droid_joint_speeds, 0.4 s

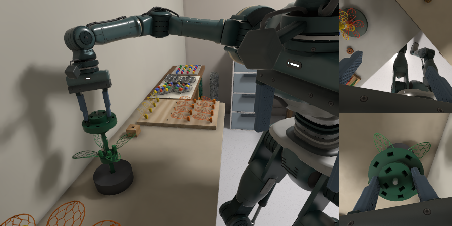R joints 104 35 -103 71 111 -82 129, 569 -200 242, 1 19 -98, 100 -10 -1, 54. L joints -10 133 32 127 134 -78 48, 312 236 345, 0 0 -100, -1 -100 0, 110. Torso joints 435. Base. Camera 512 404 518, -23 -86 -46, -95 30 -9

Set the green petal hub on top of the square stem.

[-0.02, 0.01, 0.00, 0.02, -0.01, 0.02, 0.01, 0.56, 0.00, 0.00, 0.00, 0.00, 0.00, 0.00, 0.00, 0.00, 0.000, 0.000, 0.000, 0.000]
